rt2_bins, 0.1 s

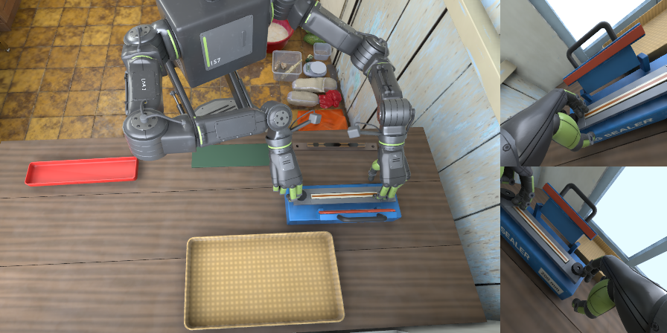R 529 -36 85, 9 -2 -100, 98 -20 9, 43, tips 15 19 124, 21 80 126, 6 74 126, -10 40 66, -21 39 60. L 648 181 86, 10 -3 -100, -95 31 -10, 37, tips 15 -19 125, 23 -73 126, 6 -69 124, -10 -40 66, -21 -39 59. Base. Camera 723 -276 869, -35 20 -92, 48 88 1

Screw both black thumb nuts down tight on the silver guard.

0 128 135 128 128 128 128 153 128 128 128 128 127 128 128 128 128 128 128 128 128 128 128 135 132 128 129 130 128 150 128 128 128 128 128 128 128 127 128 128 128 128 128 128 128 128 128 128
